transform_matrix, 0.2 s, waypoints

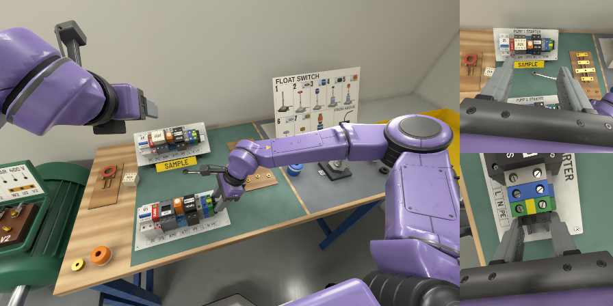R 428 -67 40, 1 41 -91, 100 -1 0, 39. L 493 75 369, 75 -16 -64, -20 -98 0, 62. Base. Camera 127 -23 584, 67 -19 -72, -28 -96 0
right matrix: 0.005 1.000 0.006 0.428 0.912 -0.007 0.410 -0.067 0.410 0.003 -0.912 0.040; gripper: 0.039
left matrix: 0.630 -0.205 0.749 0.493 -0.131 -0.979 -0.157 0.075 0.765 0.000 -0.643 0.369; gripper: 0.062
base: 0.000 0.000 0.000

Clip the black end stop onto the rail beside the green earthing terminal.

right matrix: 0.006 1.000 0.005 0.429 0.912 -0.007 0.410 -0.067 0.410 0.003 -0.912 0.039; gripper: 0.058
left matrix: 0.630 -0.205 0.749 0.493 -0.131 -0.979 -0.157 0.076 0.765 0.001 -0.643 0.369
